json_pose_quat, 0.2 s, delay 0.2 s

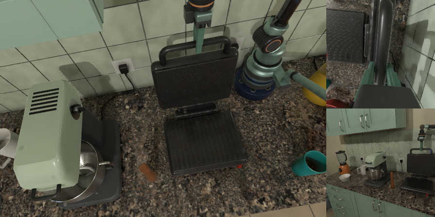R 293 38 357, 2 0 -100, 0 -100 0, 22. Camera 420 487 818, 2 -48 -88, -98 15 -10
{"arm": {"position": [0.293, 0.038, 0.357], "rotation": [0.001, -1.000, 0.001, -0.008], "gripper": 0.022}}

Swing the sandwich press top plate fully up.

{"arm": {"position": [0.292, 0.038, 0.357], "rotation": [0.001, -1.000, 0.001, -0.004], "gripper": 0.059}}
